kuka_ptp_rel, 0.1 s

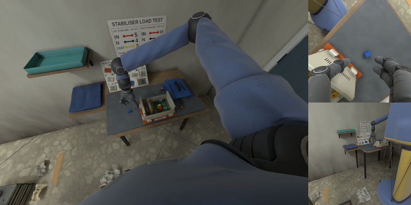R joints 94 20 -110 112 -70 -4 138, 638 11 904, 1 1 -100, 74 68 2, 68, tips 0 -39 178, 15 51 178, -15 50 178. Torso joints 773. Base. Head -17 53. Camera 129 -26 1580, 58 -18 -80, -29 -96 0

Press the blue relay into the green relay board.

PTP_REL {A1 -0.71, A2 -0.80, A3 0.86, A4 -1.23, A5 -0.64, A6 -0.18, A7 7.03}
GRIP(79.6)
SET_thumb({thumb_x 0.0, thumb_y 8.4, thumb_z -0.1})
SET_index({index_x 0.0, index_y -3.4, index_z 0.0})
SET_middle({middle_x 0.0, middle_y -3.5, middle_z 0.0})
